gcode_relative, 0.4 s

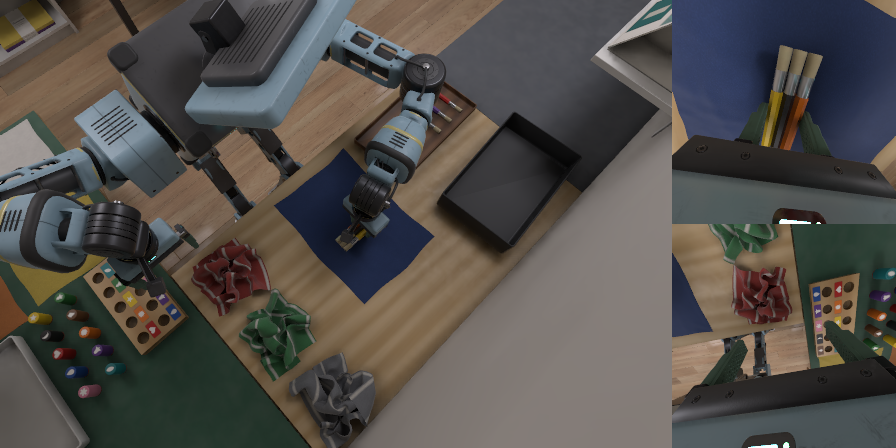R 336 -351 239, 0 0 -100, 0 -100 0, 110. L 512 40 32, -2 -1 -100, -100 3 2, 44. Base. Camera 701 -241 1004, -23 23 -94, 70 71 0

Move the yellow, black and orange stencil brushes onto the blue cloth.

T2 G91 G1 X0.7 Y-2.5 Z-7.5 A0.0 B0.0 C-0.8 S41.4
